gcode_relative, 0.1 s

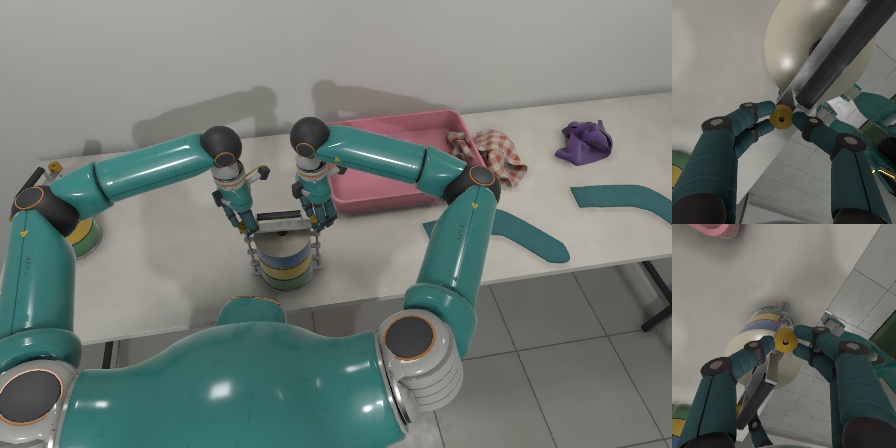R 436 -143 205, 0 0 -100, -87 -49 1, 18, tips 0 -18 145, 12 19 146, -12 17 146. L 437 11 206, 1 -1 -100, -87 -49 -1, 18, tips 0 17 145, 12 -17 146, -12 -18 146. Base. Camera -156 -99 987, 58 -9 -81, -15 -99 0

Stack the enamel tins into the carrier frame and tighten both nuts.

T1 G91 G1 X0.3 Y-0.3 Z0.1 A-0.4 B0.1 C-12.3 S3.6
T2 G91 G1 X0.5 Y1.0 Z0.2 A0.2 B0.2 C-12.2 S2.5
